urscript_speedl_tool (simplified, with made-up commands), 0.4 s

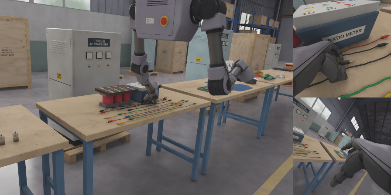R 559 270 1514, -5 80 60, 2 -60 80, 72, tips 15 -12 123, 26 105 125, 5 44 74, -11 40 66, -27 38 60. L 90 554 1882, 41 87 26, 69 -11 -71, 10, tips 16 -28 108, 22 -64 110, 5 -43 74, -11 -40 66, -27 -38 60. Base. Camera 552, 2 26 97, 100 -7 0

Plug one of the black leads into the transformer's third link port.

right: speedl(in_tool([0.000, 0.000, 0.000, 0.00, 0.00, 0.00]), a=5)
right: rq_move(65)
right: set_thumb([0.000, 0.000, 0.000])
right: set_index([0.000, 0.000, 0.000])
right: set_middle([0.000, 0.000, 0.000])
right: set_ring([0.000, 0.000, 0.000])
right: set_little([0.000, 0.000, 0.000])
left: speedl(in_tool([0.005, -0.002, 0.001, 0.00, 0.00, 0.00]), a=5)
left: rq_move(230)
left: set_thumb([0.000, 0.000, 0.003])
left: set_index([0.000, 0.000, 0.000])
left: set_middle([0.000, 0.000, 0.000])
left: set_ring([0.000, 0.000, 0.003])
left: set_little([0.000, 0.000, 0.000])
set_base([0.000, 0.000, 0.000])
